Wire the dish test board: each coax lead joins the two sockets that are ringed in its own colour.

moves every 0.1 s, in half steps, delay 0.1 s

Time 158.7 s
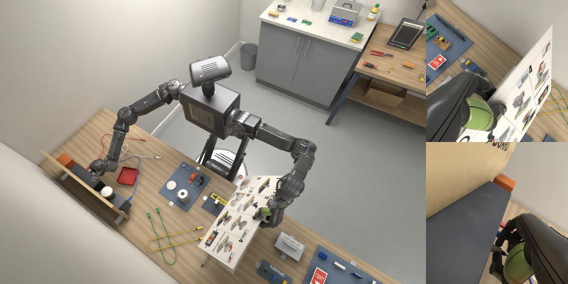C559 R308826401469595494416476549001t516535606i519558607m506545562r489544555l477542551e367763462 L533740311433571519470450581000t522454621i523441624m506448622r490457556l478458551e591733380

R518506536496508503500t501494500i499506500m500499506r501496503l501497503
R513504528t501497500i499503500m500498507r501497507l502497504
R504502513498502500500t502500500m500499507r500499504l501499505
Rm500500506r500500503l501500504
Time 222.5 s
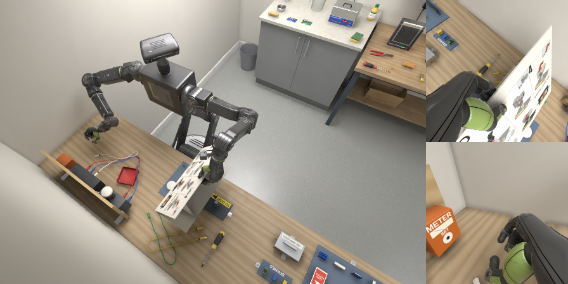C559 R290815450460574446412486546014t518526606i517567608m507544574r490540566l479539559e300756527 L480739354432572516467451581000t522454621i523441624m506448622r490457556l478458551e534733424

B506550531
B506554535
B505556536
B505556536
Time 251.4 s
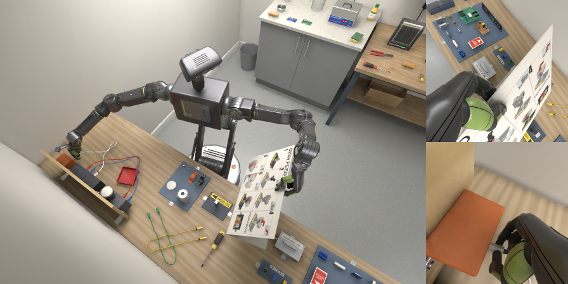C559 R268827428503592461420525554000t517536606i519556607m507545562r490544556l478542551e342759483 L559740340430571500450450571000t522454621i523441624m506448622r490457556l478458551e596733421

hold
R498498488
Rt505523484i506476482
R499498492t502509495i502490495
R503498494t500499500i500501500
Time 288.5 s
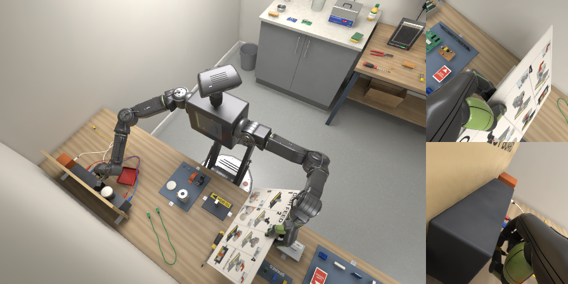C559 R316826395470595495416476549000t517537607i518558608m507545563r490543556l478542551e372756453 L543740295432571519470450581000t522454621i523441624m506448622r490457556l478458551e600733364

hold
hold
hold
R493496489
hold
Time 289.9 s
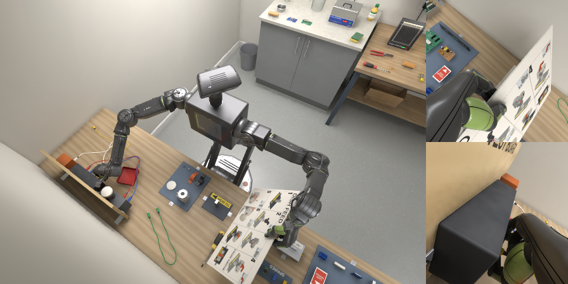C559 R315826394470595494416476548008t516531607i518564608m507544564r490542557l478541552e372756452 L543740294433571519470450581000t522454621i523441624m506448622r490457556l478458551e600733364

R521468523m500500506l500500503e490474529
R532464536t500500499i500499500m500501504r500500503l500500503e487468543
R538468549m500501503r500500502l500500503
R538476551r500500502l501500502
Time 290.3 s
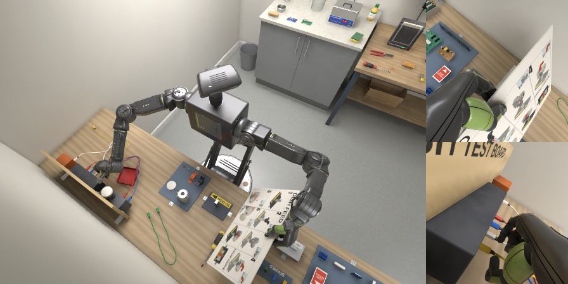C559 R320820398469595494416476549013t517527606i517567608m507543572r490541563l478540557e370751458 L543740294432571519470450581000t522454621i523441624m506448622r490457556l478458551e600733364

R531478540
R517488524500500498500r500500502l501500501
R505496509
Rl500499501
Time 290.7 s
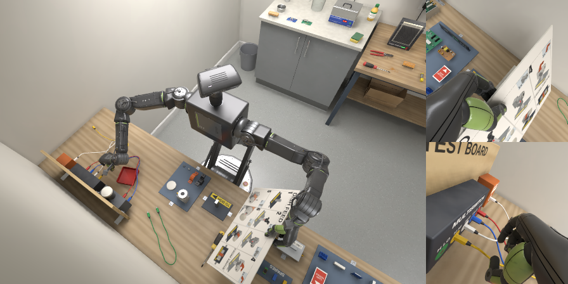C559 R326816406469595494416476549014t517527606i517567608m507543574r490541565l479540559e369749468 L543740295432571519470450581000t522454621i523441624m506448622r490457556l478458551e600733364

hold
R502498502502496500500
R513492506506480503500
R525482509509462505500
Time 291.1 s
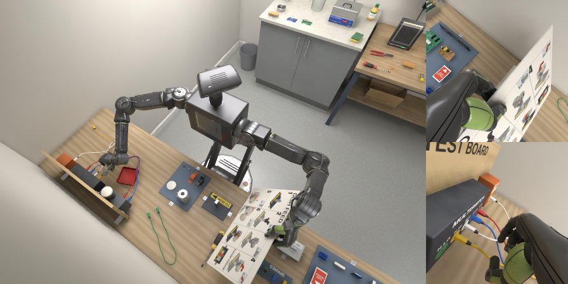C559 R326816406470595495415476547014t517527606i517567608m507543574r490540566l478539560e369749468 L543740294433571519470450581000t522454621i523441624m506448622r490457556l478458551e600733364

R537474513513444508500
R544472516517432510500e502480579
R549470514516424514500e507480588
R549468514512424518500
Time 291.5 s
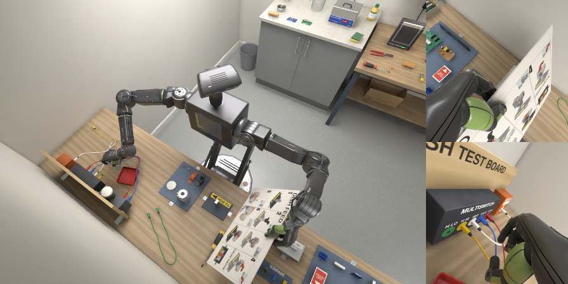C559 R334812408466594492406467509014t517527606i517567608m507543574r490540566l478539560e369745481 L543740294432571519470450581000t522454621i523441624m506448622r490457556l478458551e600733364

R551470514508426519500
R549470514506428519500
R539474513502440516500
R529480512500454512500
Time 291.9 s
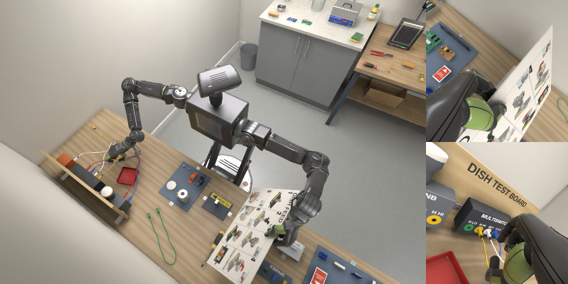C559 R344805410460589479422455456014t517527606i517567608m507543574r490540566l478539560e374744503 L543740295432571519470450581000t522454621i523441624m506448622r490457556l478458551e600733364

R517490508499474508500
hold
hold
R496498501500500498500
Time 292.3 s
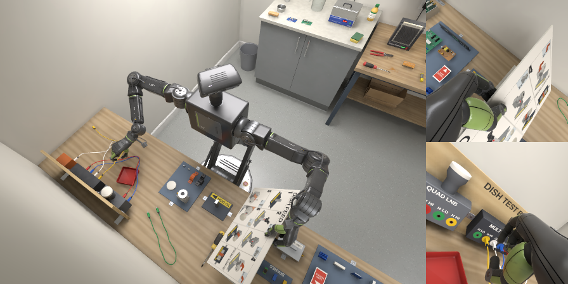C559 R349802411460587470437450441014t517527606i517567608m507543574r490540566l478539560e378745512 L543740295432571519470450581000t522454621i523441624m506448622r490457556l478458551e600733364

R498498502
hold
B500500501
B500502507
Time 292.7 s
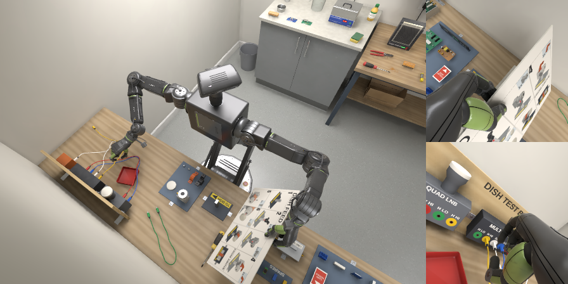C559 R348802411460587471437451440014t517527606i517567608m507543574r490540566l478539560e378745512 L543740295433571519470450581000t522454621i523441624m506448622r490457556l478458551e600733364

B501505520
B502509535
B503513548
B503516558
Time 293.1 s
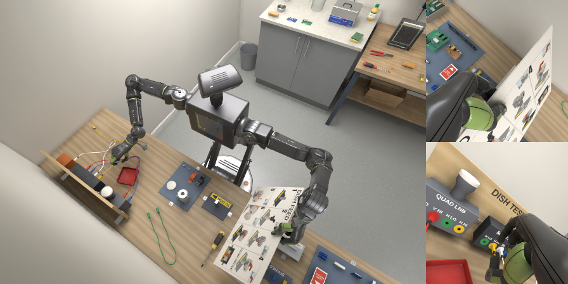C559 R352802402462587468440451437014t517527606i517567608m507543574r490540566l478539560e376745504 L553739296432572515465451580000t522454621i523441624m506448622r490457556l478458551e607733368

B503518567
B503519571
B503519574
B502519573
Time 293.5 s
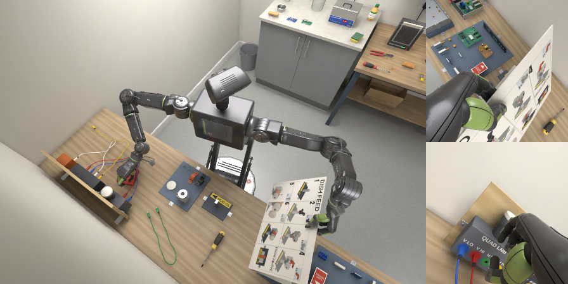C559 R370802369469587462453451427014t517527606i517567608m507543574r490540566l478539560e374745474 L588740304430571501451450571000t522454621i523441624m506448622r490457556l478458551e626733385

B502518569
B503516562
B503513553
B502510540
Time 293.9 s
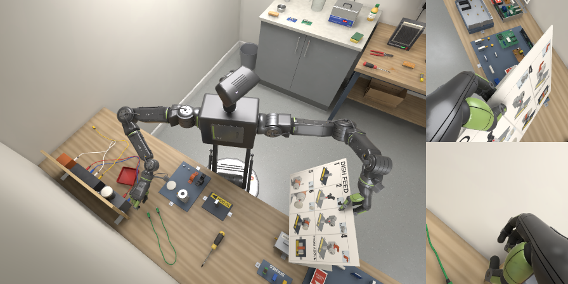C559 R396802339477587456469451418014t517527606i517567608m507543574r490540566l478539560e378745443 L622740321431571487437450560000t522454621i523441624m506448622r490457556l478458551e643733408

B501507526
B500504512
hold
hold
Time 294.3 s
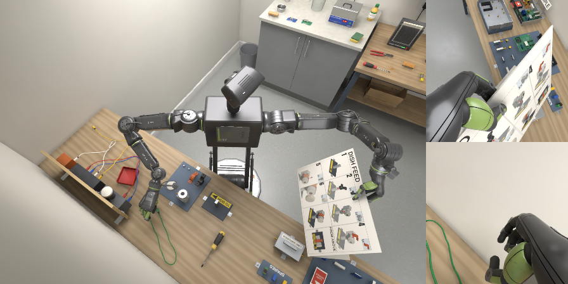C559 R409802328481587454477451416014t517527606i517567608m507543574r490540566l478539560e381745430 L636740330433571481432450554000t522454621i523441624m506448622r490457556l478458551e648733419

hold
hold
hold
hold
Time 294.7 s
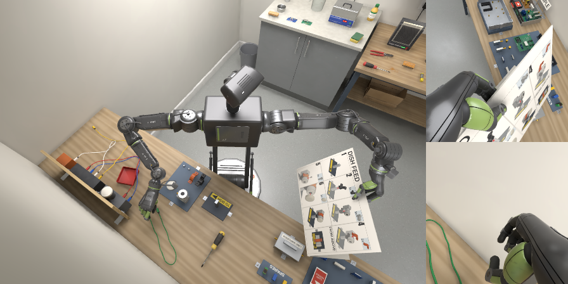C559 R408802328481587454476451416014t517527606i517567608m507543574r490540566l478539560e381745431 L635740330433571481432450554000t522454621i523441624m506448622r490457556l478458551e648733419

hold
hold
R508504497508484497500
R519508492517466496500
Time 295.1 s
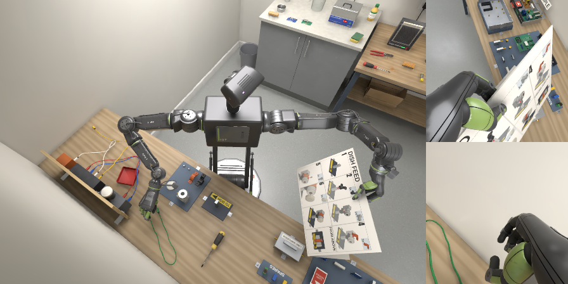C559 R409802328482587455478452415014t517527606i517567608m507543574r490540566l478539560e381745431 L635740330433571481432450554000t522454621i523441624m506448622r490457556l478458551e648733419

R521508491519456496500
R523508491521452497500
R523508493520454499500
R521504495516458500500
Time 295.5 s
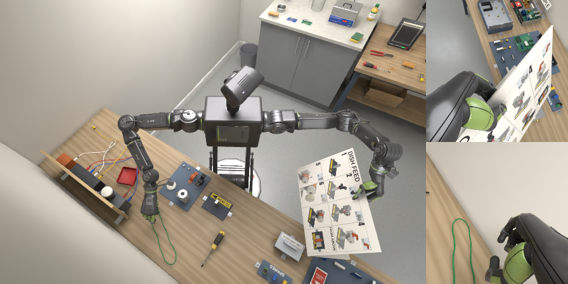C559 R414805326497594465506465406014t517527606i517567608m507543574r490540566l478539560e381744432 L635740330433571481432450554000t522454621i523441624m506448622r490457556l478458551e648733419

R514504498514464500500
R512506500514466500500
R512504500514464500500
R510504501516462502500
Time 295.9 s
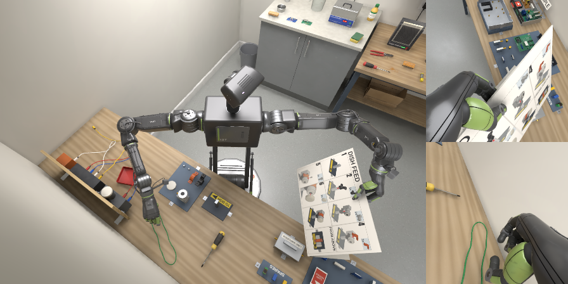C559 R418806325504597476531475408014t517527606i517567608m507543574r490540566l478539560e381743428 L635740330433571481432450554000t522454621i523441624m506448622r490457556l478458551e648733419

R510504503516460502500
R509504505514456502500
R505504507518448502500
R503506510522438505500
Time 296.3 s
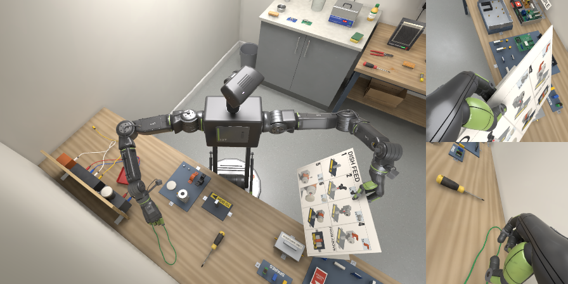C559 R419807326507599489558487419014t517527606i517567608m507543574r490540566l478539560e382742421 L635740330433571481432450554000t522454621i523441624m506448622r490457556l478458551e648733419

R500510514524432505500
R494512515523430507500
R488516517521430509500e531502417
R483522520523430509500e537500416
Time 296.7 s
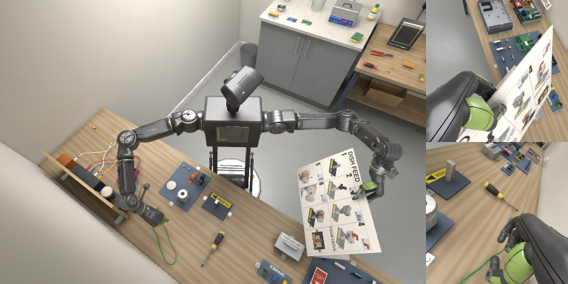C559 R419810329503600509590502456014t517527606i517567608m507543574r490540566l478539560e386743406 L635740329433571481432450554000t522454621i523441624m506448622r490457556l478458551e648733419

R479532522525432511500
R477542521525432513500
R473554521526434515500
R472564517526438517500
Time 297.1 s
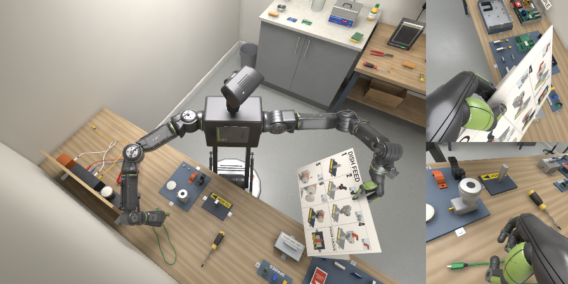C559 R414819334485596524599513507014t517527606i517567608m507543574r490540566l478539560e395745389 L635740330433571481432450554000t522454621i523441624m506448622r490457556l478458551e648733419

R474562513520446517500
R480552512516458514500e552528452
R487530508509474509500
R494510503
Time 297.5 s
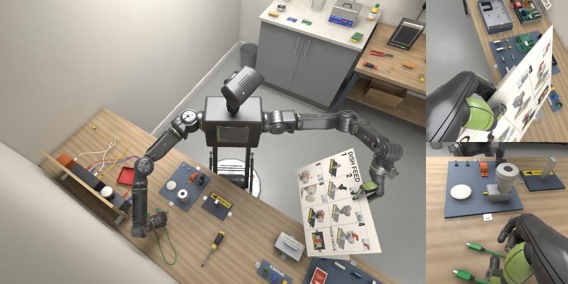C559 R409831336465589529588520544014t517527606i517567608m507543574r490540566l478539560e407752376 L635740329433571481432450554000t522454621i523441624m506448622r490457556l478458551e648733419

hold
hold
hold
hold
hold
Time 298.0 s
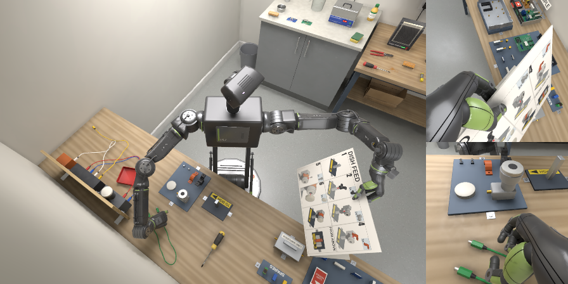C559 R409832336464589528587521546014t517527606i517567608m507543574r490540566l478539560e409753374 L635740330433571481432450554000t522454621i523441624m506448622r490457556l478458551e648733419

R499500504
hold
hold
hold
R492512519
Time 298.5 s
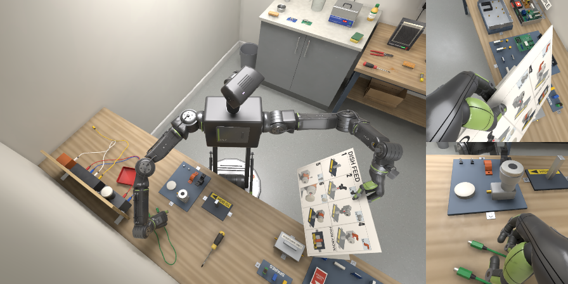C559 R409832336464589528587521546014t517527606i517567608m507543574r490540566l478539560e409753374 L635740330433571481432450554000t522454621i523441624m506448622r490457556l478458551e648733419

R486528534
R483538538
R486540532
R489536525
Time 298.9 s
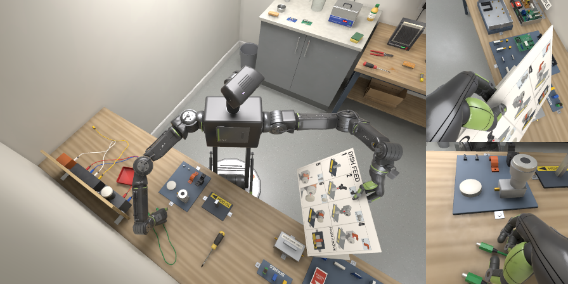C559 R406838342464589528587521545014t517527606i517567608m507543574r490540566l478539560e405754378 L635740330433571481432450554000t522454621i523441624m506448622r490457556l478458551e648733419

R494530515
R497518508
R498508504
Rt500505500i500497501
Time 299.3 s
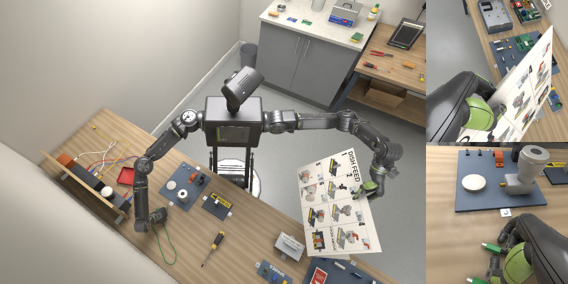C559 R406843345464589528587520545013t517527606i518565606m507543574r490540566l478539560e405757379 L636740330433571481432450554000t522454621i523441624m506448622r490457556l478458551e648733419

hold
Ri500497501
Rt500502500i500496501
Rt500502500
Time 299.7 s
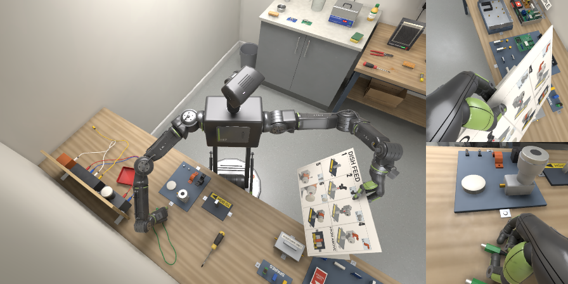C559 R406843345465589529587520545007t517532606i518563607m507543574r490540566l478539560e405758379 L636740330433571481432450554000t522454621i523441624m506448622r490457556l478458551e648733419

Rt500498500i500496501
Rt500497500i500496500
Ri500496500
Ri500496500
Ri500496500
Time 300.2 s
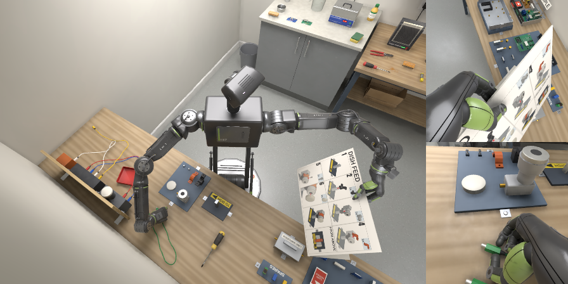C559 R406843345465589529587520546007t517530606i518559607m507543574r490540566l478539560e405758379 L635740330433571481432450554000t522454621i523441624m506448622r490457556l478458551e648733419

Ri500496501
Ri500496501
Ri500496500
Ri500498500
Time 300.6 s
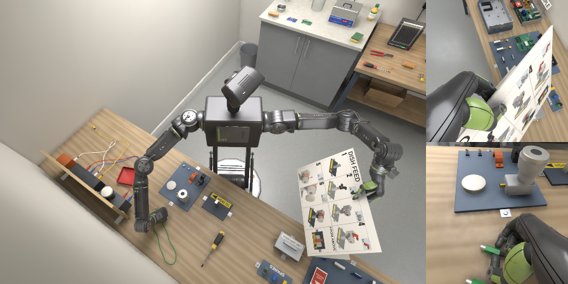C559 R406843345465589529587520546005t517529606i519555608m507543574r490540566l478539560e405758379 L635740330433571481432450554000t522454621i523441624m506448622r490457556l478458551e648733419

Rt501505499i501497498r500500499l500500499
Rt502511496i502492495m500500497r500500497l501500497
Rt502516493i503487492
Rt501515491i502487492m500500497r500500497l501501497
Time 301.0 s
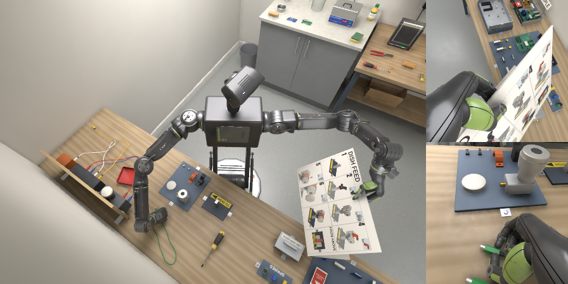C559 R406843345464589528587520545003t518531608i520554607m507544572r490540564l479539558e405758379 L635740330433571481432450554000t522454621i523441624m506448622r490457556l478458551e648733419

Rm500500497r500500497l501500497
Rm500500497r500500497l500500498
Rm500500497r500500497l500500498
hold
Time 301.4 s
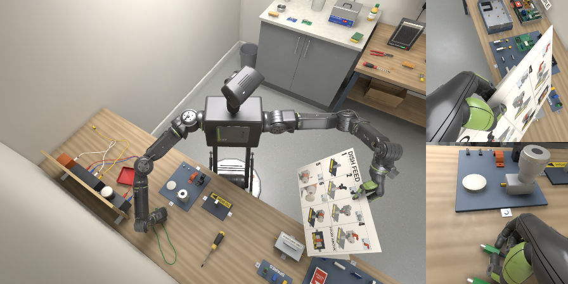C559 R405843345464589528587520546002t518532608i519554607m507544568r490540561l479539555e405758379 L635740330433571481432450554000t522454621i523441624m506448622r490457556l478458551e648733419

Rm500500497r500501497l500501498
R498488500t502523483i505480485m500500497
R503458494500504502500t504531474i507474476e492474499
R509418491504522501500t504529475i507474477m500501498r500501498l500501499e485456508
R514386498508548499500t503528477i506474480m500501498l500501498e473444523
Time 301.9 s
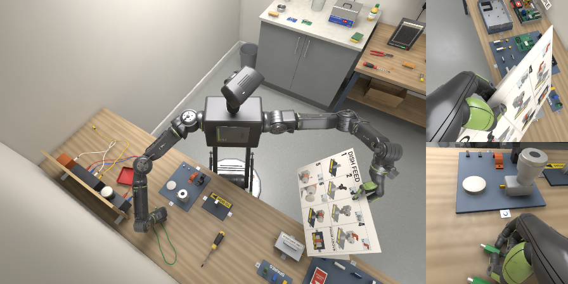C559 R406840344464589529587521545002t518532608i519555607m507544565r490541558l479540553e404755380 L635740329433571481432450554000t522454621i523441624m506448622r490457556l478458551e648733419

R516370504510564499500t502524481i505477484m500500497r500501497
R513366506510572497500t500519486i504479487m500501497l500501498
R510366501511574495500t501520485i505478484m500501499r499501499
R506368497511574493500t502523482i506475480l500501500e467458552
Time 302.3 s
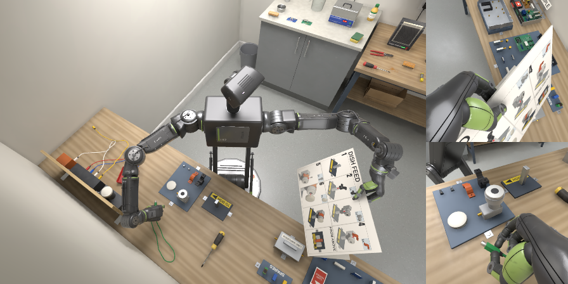C559 R410813345482587546598518505000t519534607i519555609m507544561r490542555l478542550e396744388 L635740330433571481432450554000t522454621i523441624m506448622r490457556l478458551e648733419

R503368490511576493500t502525479i506473476m500500501l500500501e471458551
R500368486509576493500i507473476r500501500e473466555
R496368483507574491500t502522482i506475479e477470558
R494368481505574491500t501518486i505478483m500500499r500501499l500500499e481472558
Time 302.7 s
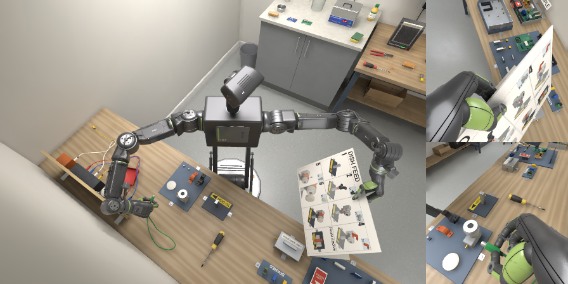C559 R412784343515583553587514453000t518535607i519555609m507545562r490543555l478542550e389735400 L635740330433571481432450554000t522454621i523441624m506448622r490457556l478458551e648733419

R495368477505574491500t500514490i504481487
R493370475503572488500m499500500l501500500
R491370473502572488500m500500501r500500501
R492372471499572490500
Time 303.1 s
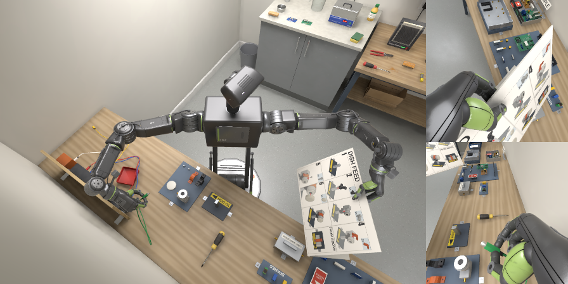C559 R412755337548579538551510415001t518534607i519555610m507545561r490544554l478542550e385730411 L635740330433571481432450554000t522454621i523441624m506448622r490457556l478458551e648733419

R492374469499572490500t500517488i504480485e496478528
R492372467497572490500e501468522
R494372467495572491500e504462513
R494372467495572493500t501520486i505478482e510460503
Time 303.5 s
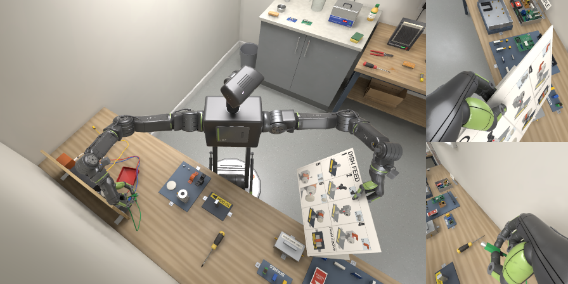C559 R410727329566575505501506400001t518534607i519555610m507545562r490544556l478542550e385725418 L635740330433571481432450554000t522454621i523441624m506448622r490457556l478458551e648733419

R494374465493570493500t502523483i506475478e517448496
R497372463491572493500t502526480i506473475e525434491
R496372465491572495500t503528477i508471472e536422486
R498372466490570497500t504530474i509469468e549412478
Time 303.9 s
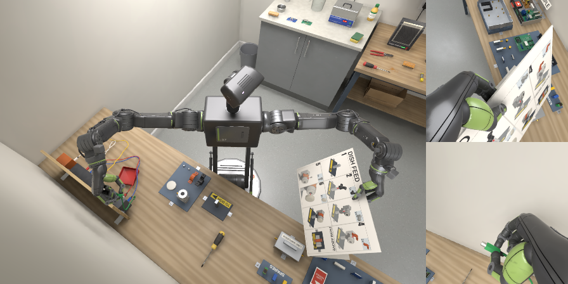C559 R409699320563570466451502413001t518534607i519555609m507545562r490544556l478542550e388714418 L635740330433571481432450554000t522454621i523441624m506448622r490457556l478458551e648733419

R503370464488572497500i508469468
R506370465488572498500t504529475
R529384481485564504500t504528476
R566406506480548512500t504527477i509467467e563444480
